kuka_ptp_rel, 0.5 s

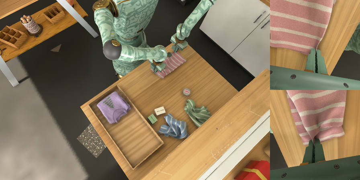R joints 122 27 -124 108 -104 71 -39, 495 -127 27, -1 0 -100, 100 7 -1, 3. L joints 125 20 -129 114 -102 63 -17, 458 98 19, 0 0 -100, -100 -7 0, 2. Torso joints 179. Base. Camera 815 -543 1011, -28 20 -94, 61 79 -1

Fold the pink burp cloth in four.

R: PTP_REL {A1 1.17, A2 0.79, A3 1.15, A4 -0.73, A5 1.49, A6 0.57, A7 -1.85}
R: GRIP(0.0)
L: PTP_REL {A1 1.55, A2 1.70, A3 1.09, A4 -0.85, A5 2.50, A6 0.91, A7 -3.84}
L: GRIP(0.0)
